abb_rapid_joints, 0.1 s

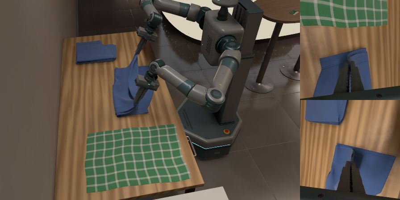R joints 102 26 -86 119 -104 94 2, 596 -59 953, 46 0 -89, -89 1 -46, 3. L joints 81 58 -71 110 69 -85 -41, 677 355 892, 46 0 -89, 89 -1 46, 5. Torso joints 562. Base. Camera 834 1490 1972, -15 -71 -68, -98 20 0
T_ROB_R: MoveAbsJ [101.5,25.9,-86.0,118.8,-104.4,94.2,2.2], vmax, fine, tool0;
T_ROB_R: g_MoveTo 2.6;
T_ROB_L: MoveAbsJ [81.4,58.2,-70.6,109.6,68.8,-84.8,-41.3], vmax, fine, tool0;
T_ROB_L: g_MoveTo 5.2;
Set_torso [562.3];
Set_base [0.0,0.0,0.0];

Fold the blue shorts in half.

T_ROB_R: MoveAbsJ [100.4,25.8,-87.7,125.5,-109.1,95.4,8.7], vmax, fine, tool0;
T_ROB_R: g_MoveTo 0.6;
T_ROB_L: MoveAbsJ [78.9,61.0,-70.7,115.2,64.2,-81.6,-37.9], vmax, fine, tool0;
T_ROB_L: g_MoveTo 4.5;
Set_base [-0.2,-0.1,0.0];
